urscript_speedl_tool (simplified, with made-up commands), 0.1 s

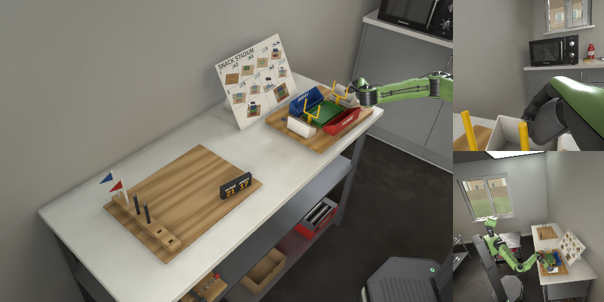R 551 972 1558, -37 68 63, 63 -31 71, 0, tips 16 41 123, 21 53 125, 4 51 124, -12 49 121. Base. Camera 1917, 0 65 76, 100 0 0

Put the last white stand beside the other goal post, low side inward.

speedl(in_tool([-0.025, 0.015, 0.010, 0.00, 0.00, 0.00]), a=5)
rq_move(253)
set_thumb([0.000, 0.000, 0.000])
set_index([0.000, 0.000, 0.000])
set_middle([0.000, 0.000, 0.000])
set_ring([0.000, 0.000, 0.000])
set_base([0.000, 0.000, 0.00])
